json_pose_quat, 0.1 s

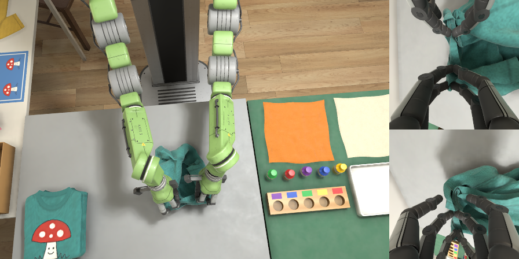R 707 -40 75, 31 22 -93, -95 -2 -32, 44, tips 18 -29 147, 18 31 147, -18 7 148, -18 -8 148. L 698 68 76, 32 -25 -91, -95 -2 -33, 0, tips 19 3 147, 18 -6 148, -18 -16 145, -18 0 144. Base. Camera 818 26 1179, -32 3 -95, 10 100 0
{"right": {"position": [0.707, -0.040, 0.075], "rotation": [0.189, -0.714, 0.673, -0.040], "gripper": 0.044, "thumb": [0.018, -0.029, 0.147], "index": [0.018, 0.031, 0.147], "middle": [-0.018, 0.007, 0.148], "ring": [-0.018, -0.008, 0.148]}, "left": {"position": [0.698, 0.068, 0.076], "rotation": [0.029, -0.686, 0.698, -0.205], "gripper": 0.000, "thumb": [0.019, 0.003, 0.147], "index": [0.018, -0.006, 0.148], "middle": [-0.018, -0.016, 0.145], "ring": [-0.018, 0.000, 0.144]}, "base": [0.000, 0.000, 0.000]}

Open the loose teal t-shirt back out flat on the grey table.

{"right": {"position": [0.697, -0.040, 0.095], "rotation": [0.186, -0.714, 0.673, -0.037], "middle": [-0.018, -0.038, 0.112], "ring": [-0.018, 0.039, 0.111]}, "left": {"position": [0.687, 0.067, 0.096], "rotation": [0.023, -0.687, 0.698, -0.201], "thumb": [0.019, -0.028, 0.124], "index": [0.018, 0.040, 0.111], "middle": [-0.018, 0.025, 0.119], "ring": [-0.018, -0.037, 0.114]}}
